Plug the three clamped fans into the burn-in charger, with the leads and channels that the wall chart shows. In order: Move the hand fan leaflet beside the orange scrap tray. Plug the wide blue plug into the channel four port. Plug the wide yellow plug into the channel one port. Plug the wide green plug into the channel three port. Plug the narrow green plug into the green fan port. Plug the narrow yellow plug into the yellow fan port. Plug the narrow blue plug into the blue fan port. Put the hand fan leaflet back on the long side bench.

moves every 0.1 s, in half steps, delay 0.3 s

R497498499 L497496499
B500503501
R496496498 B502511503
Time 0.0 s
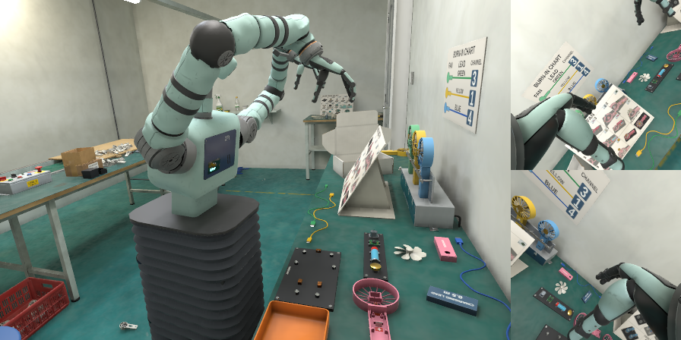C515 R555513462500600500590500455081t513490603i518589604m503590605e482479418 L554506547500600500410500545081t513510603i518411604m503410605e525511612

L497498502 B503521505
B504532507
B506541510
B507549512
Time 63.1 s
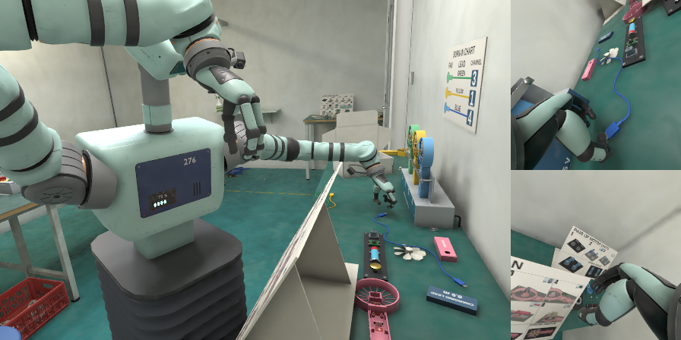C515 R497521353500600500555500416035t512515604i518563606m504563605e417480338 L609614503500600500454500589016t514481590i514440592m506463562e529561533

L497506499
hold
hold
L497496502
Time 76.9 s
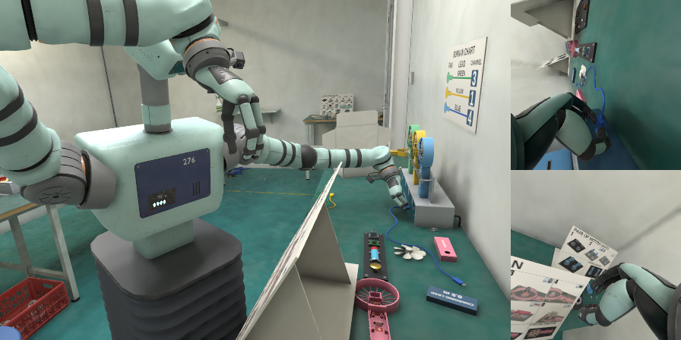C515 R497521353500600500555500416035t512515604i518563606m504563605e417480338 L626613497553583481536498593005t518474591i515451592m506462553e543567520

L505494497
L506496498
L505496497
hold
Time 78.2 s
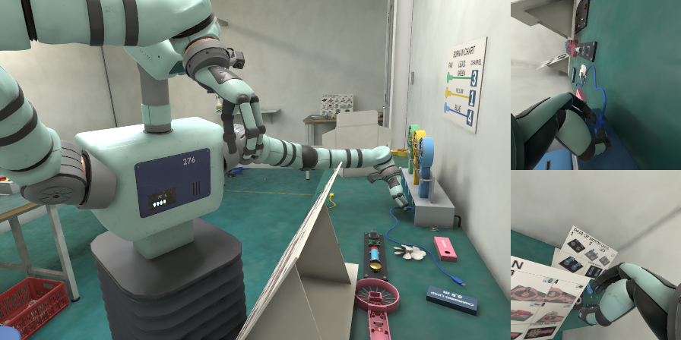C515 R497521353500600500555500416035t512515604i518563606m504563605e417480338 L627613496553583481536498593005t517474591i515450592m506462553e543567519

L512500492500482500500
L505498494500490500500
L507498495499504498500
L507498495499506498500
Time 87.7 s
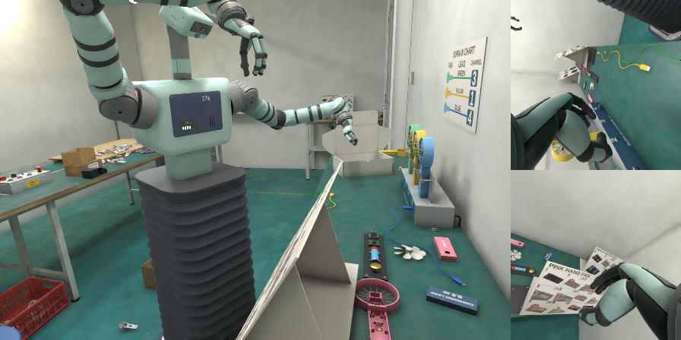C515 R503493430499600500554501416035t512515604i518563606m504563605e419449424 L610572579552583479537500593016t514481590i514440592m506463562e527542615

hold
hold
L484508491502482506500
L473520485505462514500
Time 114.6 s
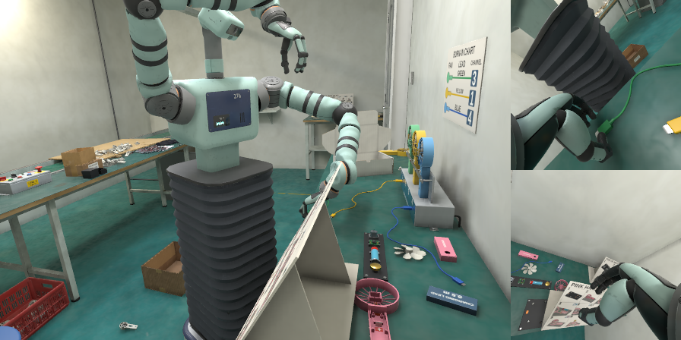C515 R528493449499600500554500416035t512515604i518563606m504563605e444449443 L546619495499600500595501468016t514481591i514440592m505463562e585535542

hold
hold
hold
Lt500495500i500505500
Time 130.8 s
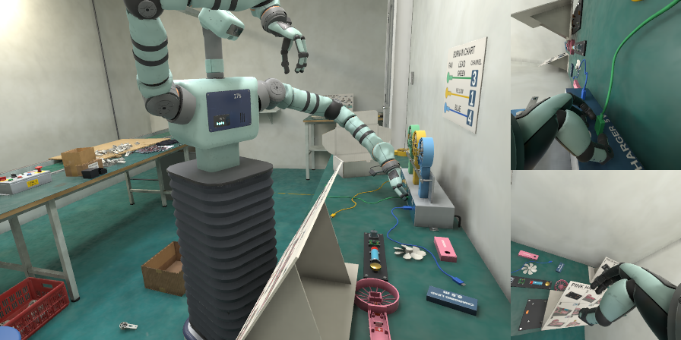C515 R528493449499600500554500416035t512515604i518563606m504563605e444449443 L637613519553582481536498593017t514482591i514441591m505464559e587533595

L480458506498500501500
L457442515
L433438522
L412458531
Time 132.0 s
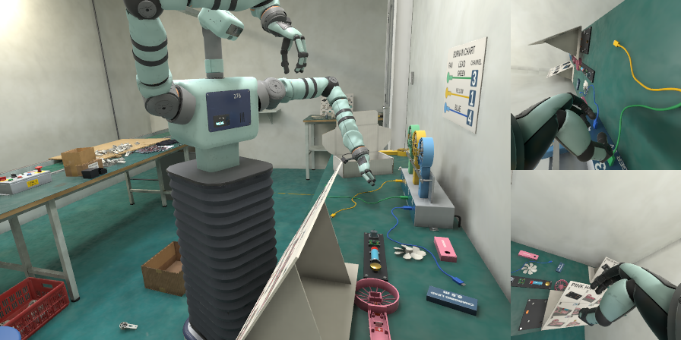C515 R528493449499600500554500416035t512515604i518563606m504563605e444449443 L611600528553582480536499593016t514481591i514440591m505464562e585509607

B500502509
B501506525
B501509542
L502498503498500501500 B500511554
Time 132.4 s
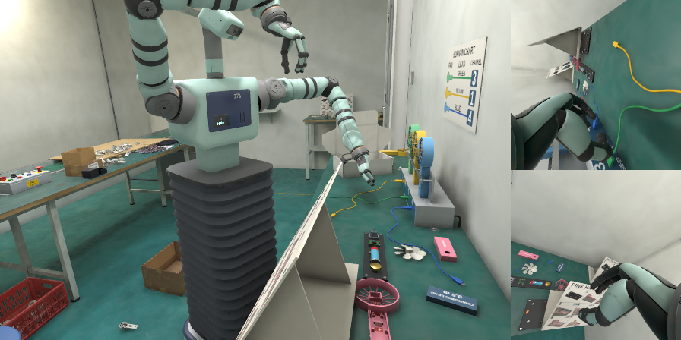C515 R528493449499600500554500416035t512515604i518563606m504563605e444449443 L610600529553583480536499593016t514481591i514440591m505464562e585509607

B500513559
B501513557
B501510547
B500507532
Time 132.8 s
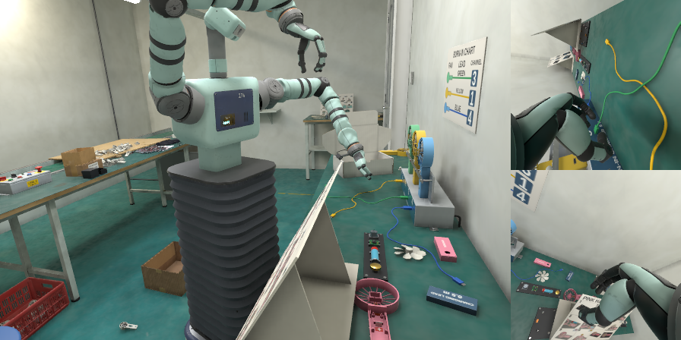C515 R543493461499600500565501424035t512515604i518563606m504563605e458449443 L614600551555583487523500597016t514481591i514440591m505464562e579509622

B500503515
hold
hold
hold
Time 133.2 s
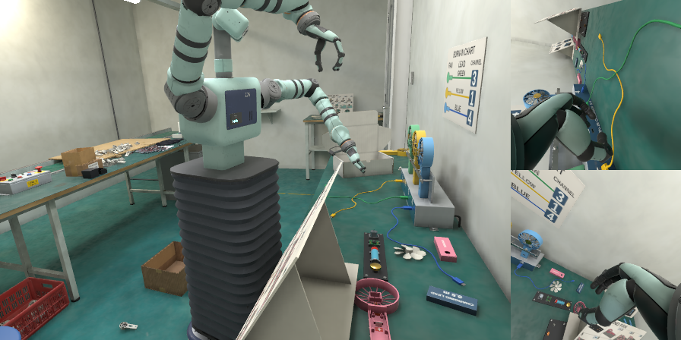C515 R555493474499600500574500433035t512515604i518563606m504563605e476449446 L615600572556583494511500599016t514481591i514440591m505464562e569509641

hold
hold
hold
hold
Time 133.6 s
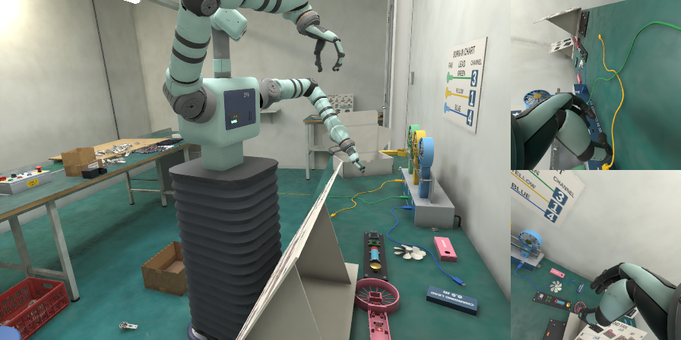C515 R555493473499600500574500433035t512515604i518563606m504563605e476449446 L614600572556583494511500599016t514481591i514440591m505464562e569509641

hold
hold
L481496508500482507500
L466496521500462517500
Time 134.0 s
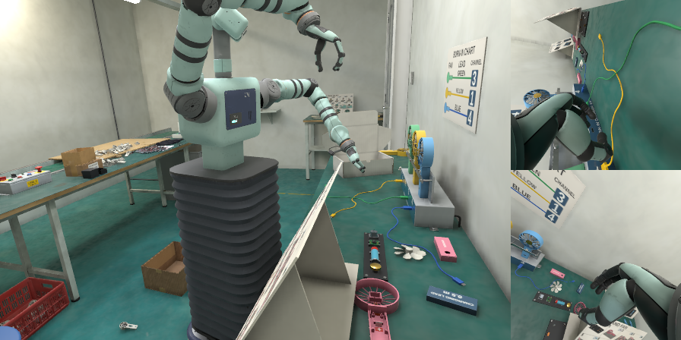C515 R555493474499600500574500433035t512515604i518563606m504563605e476449446 L614600572556583494511500599016t514481591i514440591m505464562e569509641

L452496533498444526500
L441498541494432531500
L435498543490428531500
L435496543487428531500
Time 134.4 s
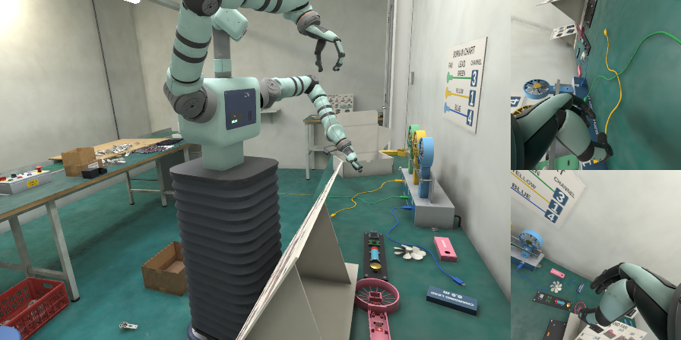C515 R555493474499600500574500433035t512515604i518563606m504563605e476449446 L608600576546589506485501599016t514481591i514440591m505464562e569504641

L437496543483430529500
L437500543478430525500
L437506543476428521500
L441514541475432517500
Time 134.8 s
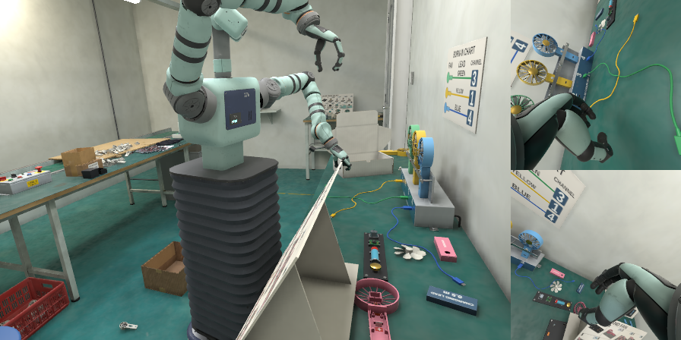C515 R555493474499600500574500433035t512515604i518563606m504563605e476449446 L595600585521597515441500580016t514481591i514440591m505464562e566501643

L458528527482454510500
L479538512492480506500
L492526503497494502500
L497506499500498500500
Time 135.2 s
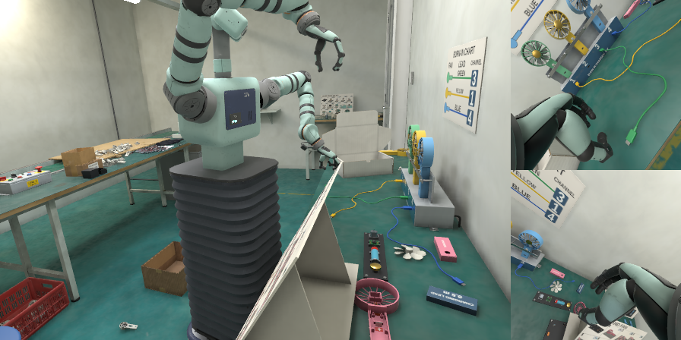C515 R555493474499600500574500433035t512515604i518563606m504563605e476449446 L582603594502600502409500541016t514481591i514440591m505464562e562500647

hold
hold
hold
hold
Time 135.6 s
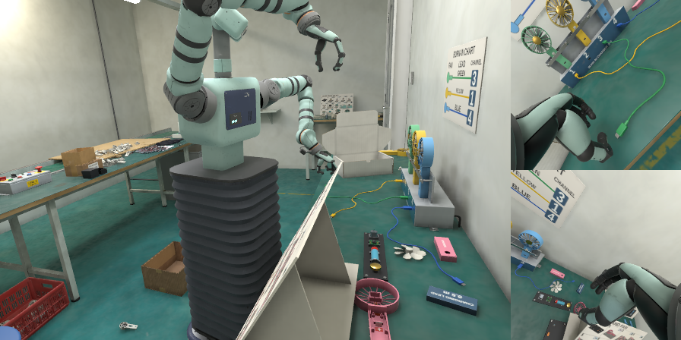C515 R555493474499600500574500433035t512515604i518563606m504563605e476449446 L581608594500600500407500536016t514481591i514440591m505464562e563505647

hold
hold
hold
L497508495500494500500t500498499i500502500e513510491
L494520492500486500500e518530488
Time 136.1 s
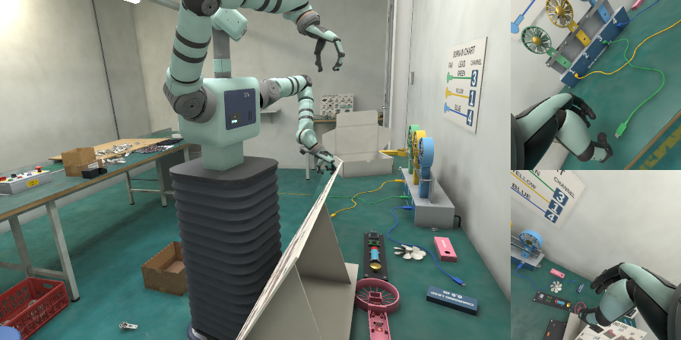C515 R555493474499600500574500433035t512515604i518563606m504563605e476449446 L580608594500600500407500536016t514481591i514440591m505464562e563505647

L494528487500482500500t500494498i501506498m500500498
L491534487500480500500t499499500i500501500m500499500
L493536490499482498500t500495499i501505499m500500499
L495536493499488498500t500501501i500498501m500500501
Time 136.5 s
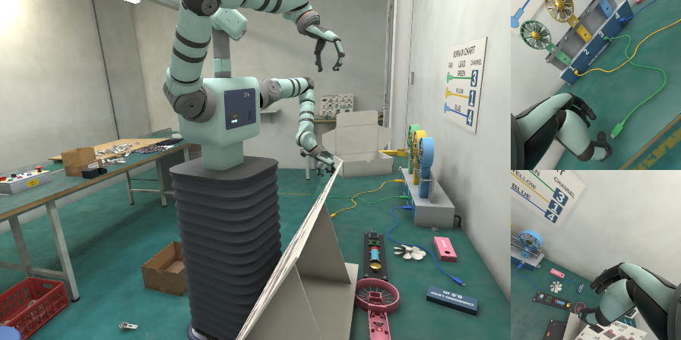C515 R555493474499600500574500433035t512515604i518563606m504563605e476449446 L580611593500600500404500530014t514479590i514442591m505464562e565508645

L497530495
L497520499t500503501
hold
L497498499t500501500
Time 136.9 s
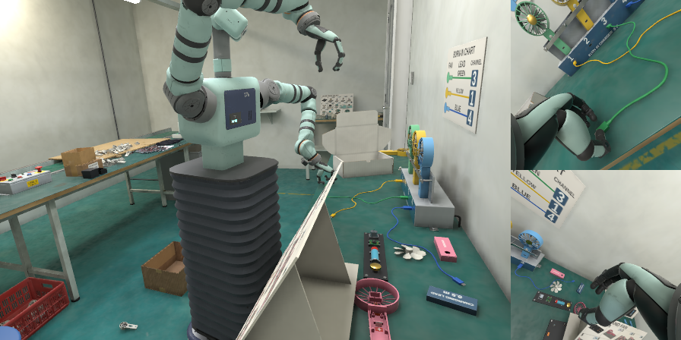C515 R555493474499600500574500433035t512515604i518563606m504563605e476449446 L579620591500600499402500519009t514476590i515445591m505463562e567518642

hold
Li499500501
hold
hold
Lt500495500i500505500
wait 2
Li500505500
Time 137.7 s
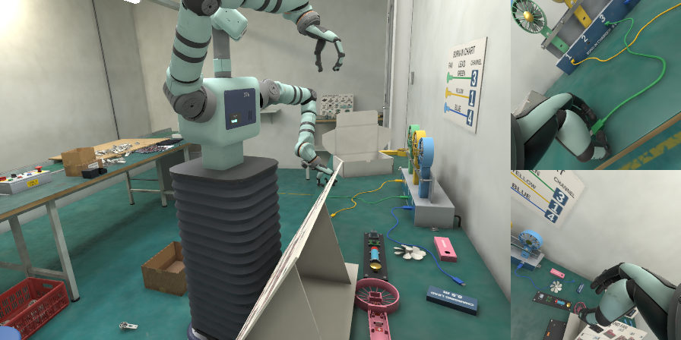C515 R555493474499600500574500433035t512515604i518563606m504563605e476449446 L579622591500600499402500519012t514478590i514443591m505463562e568521642

Li500504500
Lt500499500i500504500
Lt500498500i500504500
Lt500501500i500501500
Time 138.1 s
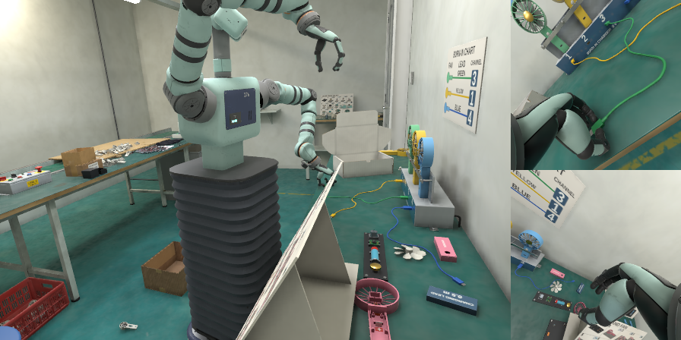C515 R555493474499600500574500433035t512515604i518563606m504563605e476449446 L579622591500600499402500519005t514473590i515449591m505464562e568521642

Lt501498498i501502498m500500499
Lt501496497i501504497m500500497
hold
Lt501494498i501505498m500500497
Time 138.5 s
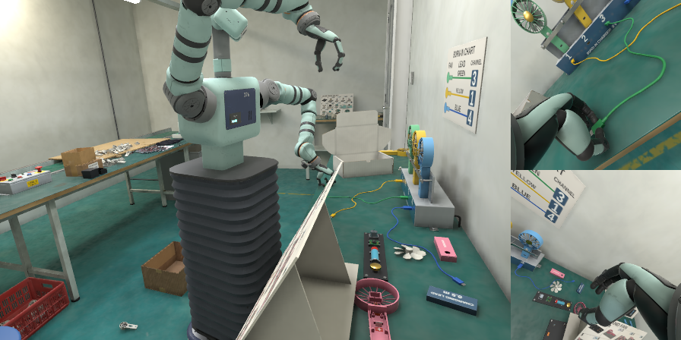C515 R555493474499600500574500433035t512515604i518563606m504563605e476449446 L579622591500600499402500519004t514474591i515451592m505464562e568521642

Lm500500497
hold
Lt500495498i500506498m500500497
L499498498509500499500t500496499i500505499
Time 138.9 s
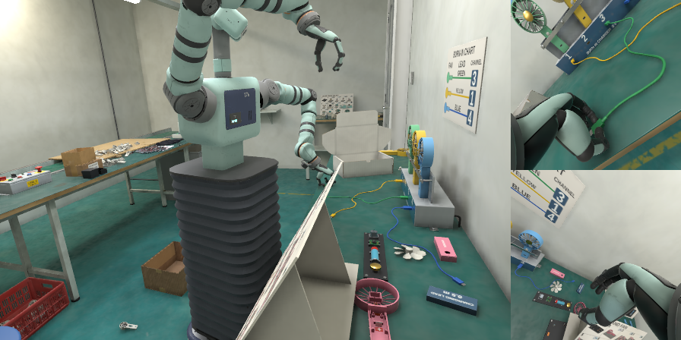C515 R555493474499600500574500433035t512515604i518563606m504563605e476449446 L579622591500600499402500519003t515473589i516451590m505463559e568521642

L499498498519500496500t500497499i500504499m500500498
L499498498533500495500m500500498
L498498497545498491500t500497499i500503499m500499498e523542463
L498498497551500489500i500502499m500499499
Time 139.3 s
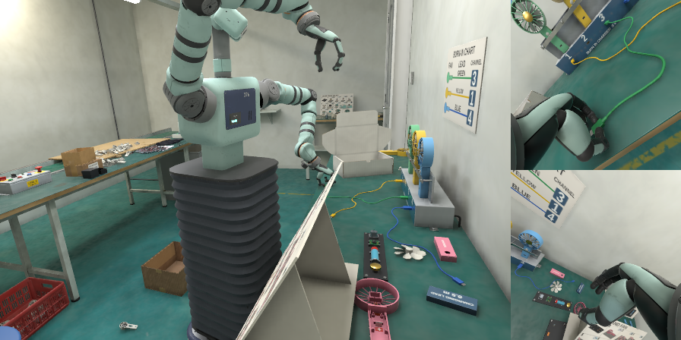C515 R555493474499600500574500433035t512515604i518563606m504563605e476449446 L579622591500600502402500519003t515473590i515452591m505463556e568522641

L496498498554500490500
L496500498554500490500t500498499m500500501
L496500498554500490500e505568451
L496500498548500492500m500500502
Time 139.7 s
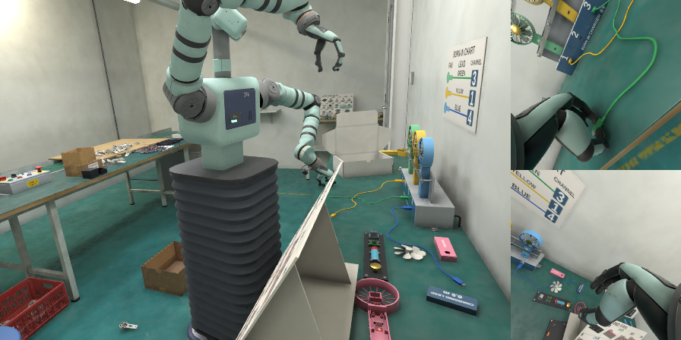C515 R555493474499600500574500433035t512515604i518563606m504563605e476449446 L580621592506595531402500519003t514473590i515452591m505463554e572529635

L498498497535500495500
L498498497522500497500
Li500502500
hold
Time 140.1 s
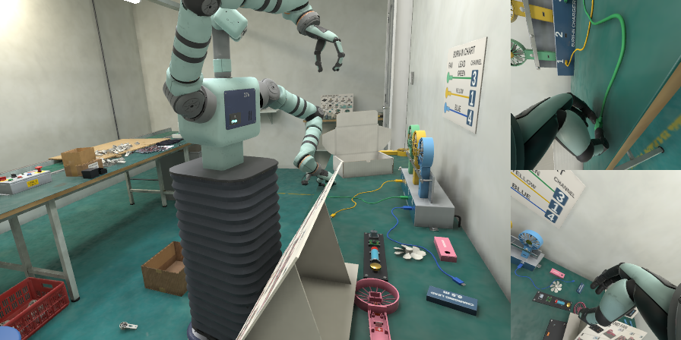C515 R555493474499600500574500433035t512515604i518563606m504563605e476449446 L580621593512574566402500519003t514473590i515452591m505463555e572545624

Lm500501501
hold
Lt501494498i501505497
Lt502488495i502511494
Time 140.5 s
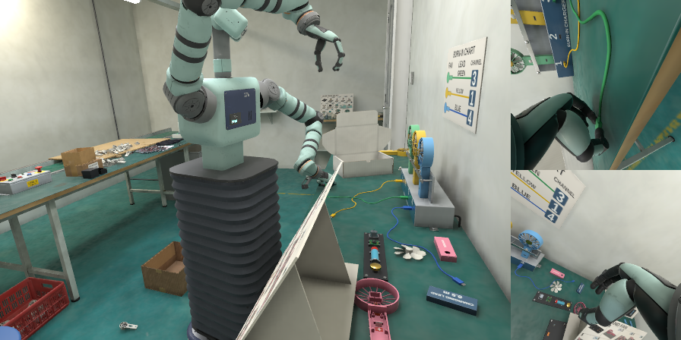C515 R555493474499600500574500433035t512515604i518563606m504563605e476449446 L580621592513570571402500519003t514473590i515452591m505463556e571547623

Lt503482490i504516489m500499499
Lt503481489i504517488m500499498
L497492499t503481489i503518488m500500498
L497478502502500499500m500500498
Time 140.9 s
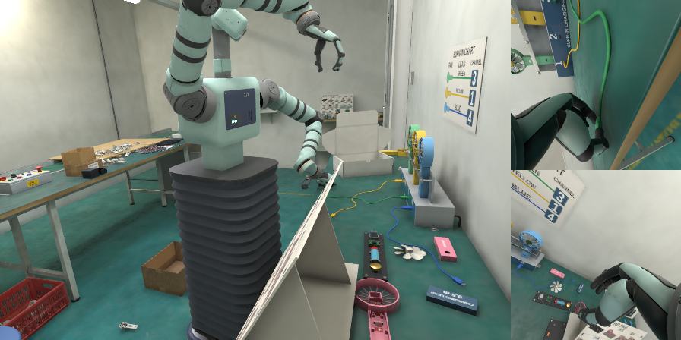C515 R555493474499600500574500433035t512515604i518563606m504563605e476449446 L580621592513569571402500519002t514473590i516452591m505464557e571547623

L497462502m500500498
L498450501t503480488i504518487
L497452499
L498462501
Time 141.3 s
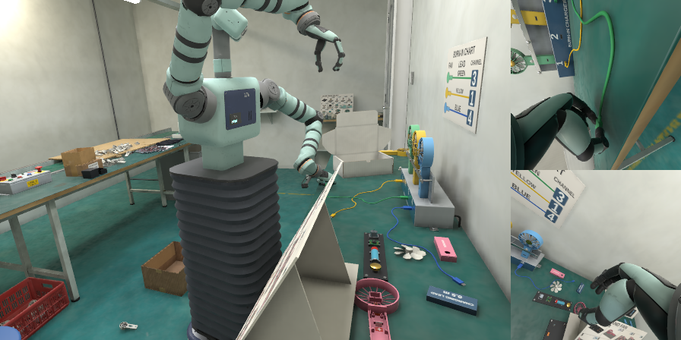C515 R555493474499600500574500433035t512515604i518563606m504563605e476449446 L579619592513569571402500519002t515472591i515452592m505463555e571546624

L498476501e505488504
hold
L497496499
hold
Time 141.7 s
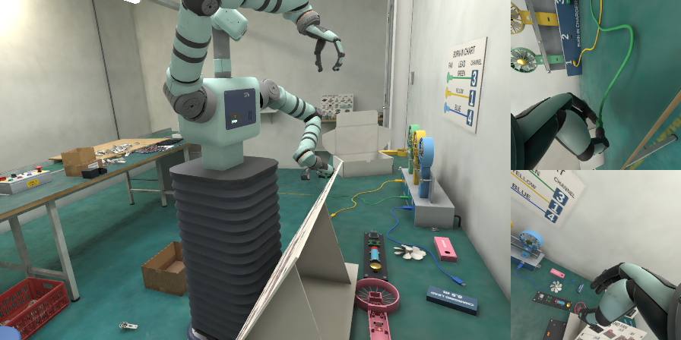C515 R555493474499600500574500433035t512515604i518563606m504563605e476449446 L579609593513569571402500519002t515472591i516452592m505463553e571542628

hold
hold
hold
L497498499
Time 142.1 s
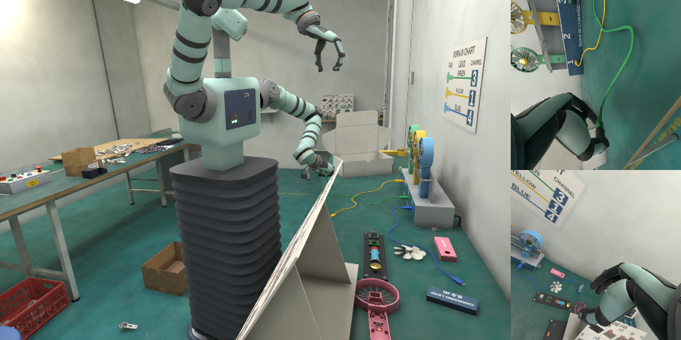C515 R555493474499600500574500433035t512515604i518563606m504563605e476449446 L579609593513569571402500519002t515472591i516452592m505463553e572542628

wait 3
L499472498499502498500
L505450497499506498500
L530452491497522499500
L560464481494542502500
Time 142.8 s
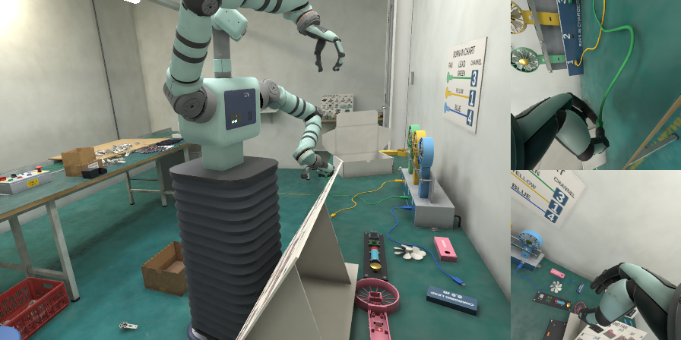C515 R555493474499600500574500433035t512515604i518563606m504563605e476449446 L579608593514569571402500519002t515472591i516452592m505463553e571542628

L574476473493552505500
L577486471493556505500
L577490474492558503500
L577490474493558505500e494432519
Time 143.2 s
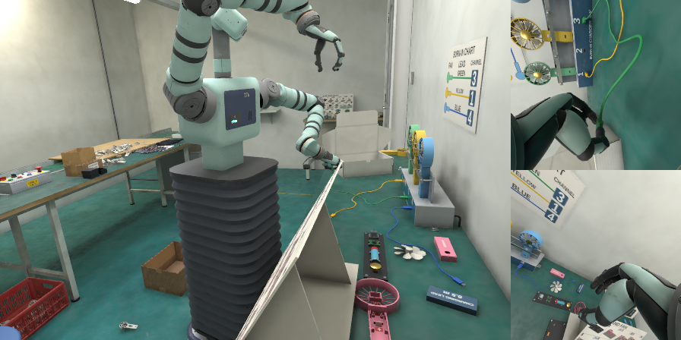C515 R555493474499600500574500433035t512515604i518563606m504563605e476449446 L591599589531572563410500544002t516472591i516452592m505463553e575526631

L577490474493558505500e495438511
L577490474495558506500e492450510
L577490474495558506500
L578490473493556507500
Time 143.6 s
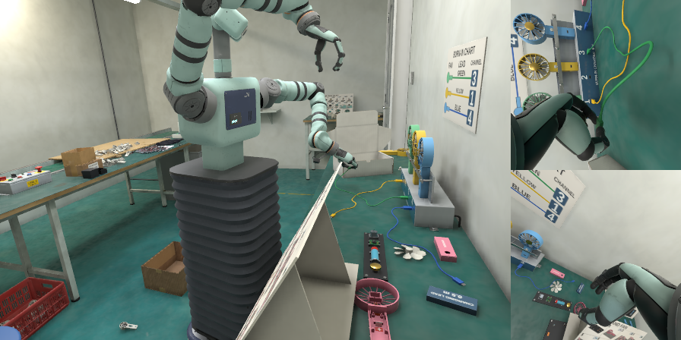C515 R555493474499600500574500433035t512515604i518563606m504563605e476449446 L607598583549575545433500574002t516472591i516452592m505463553e575514634

L578492473496556508500
L578490473496558508500
L576490472498556508500
L573492479501552509500
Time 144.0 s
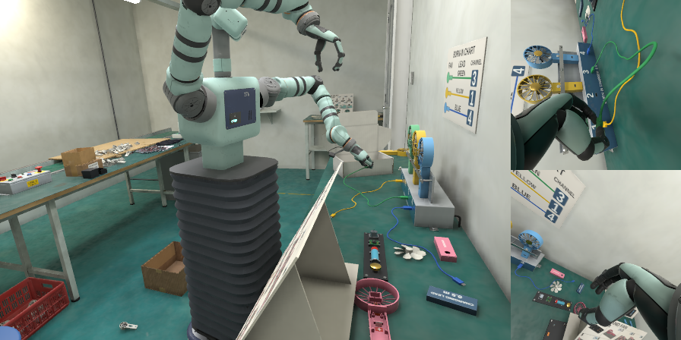C515 R555493474499600500574500433035t512515604i518563606m504563605e476449446 L625597576559578519470500595002t516472591i516452592m505463553e574506635

L574492481502550506500
L574494483500550507500
L559492479500544507500
L541492482501532504500
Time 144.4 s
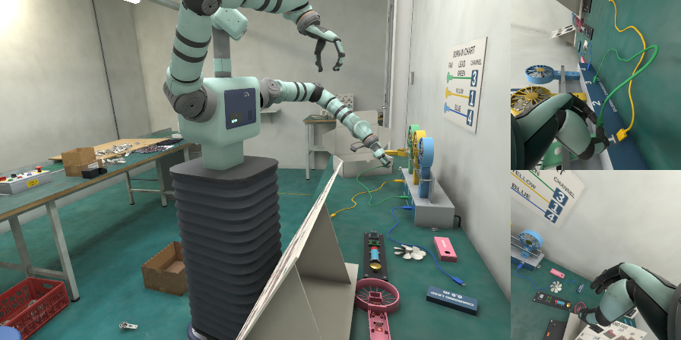C515 R555493474499600500574500433035t512515604i518563606m504563605e476449446 L645596569557582492516499599002t516472591i516452592m505463553e575520632

L521492488501518502500
L504494495500506500500t501481488
hold
hold
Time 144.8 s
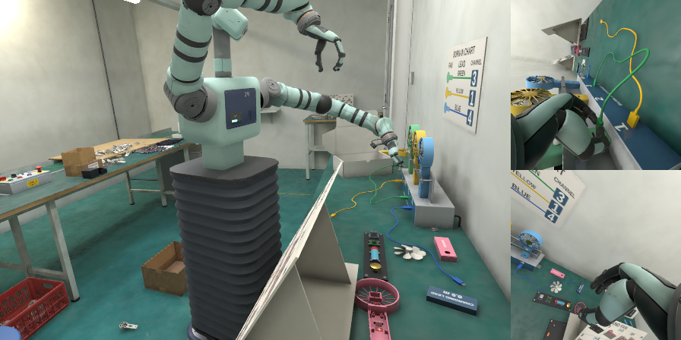C515 R555493474499600500574500433035t512515604i518563606m504563605e476449446 L654596566549584478539500592002t516472591i516452592m505463553e581528620

hold
L497496499
hold
hold
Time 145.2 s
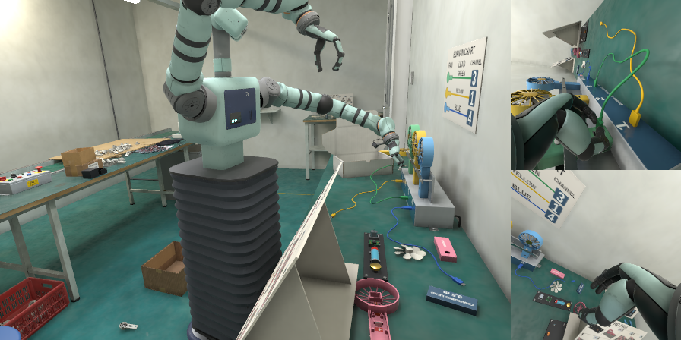C515 R555493474499600500574500433035t512515604i518563606m504563605e476449446 L655596566549584478540501592002t516472591i516452592m505463553e582529618

hold
hold
hold
L498496494499500496500
L500496490502500492500
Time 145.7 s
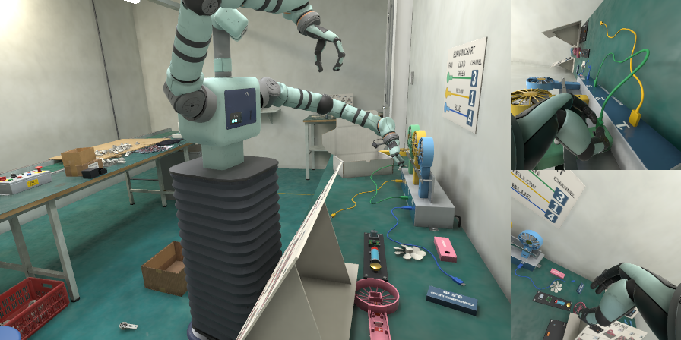C515 R555493474499600500574500433035t512515604i518563606m504563605e476449446 L655596566549584478540500592002t516472591i516452592m505463553e582529618

L499496491502498492500
L499494491502498492500
L498496494500500493500
L497496495
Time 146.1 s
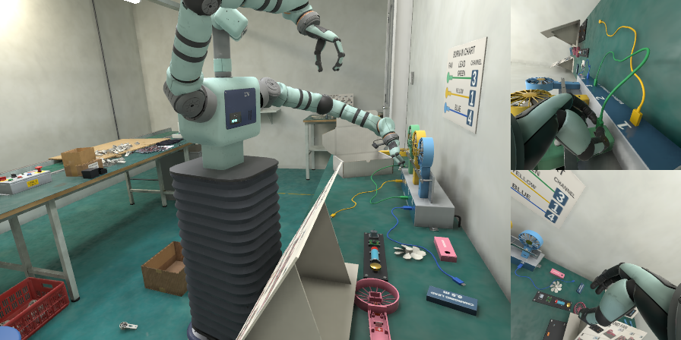C515 R555493474499600500574500433035t512515604i518563606m504563605e476449446 L655595564552582478540498592002t516472591i515452592m505463553e581529619

L499496496
L505496497
L505496497502500499500
L503496498
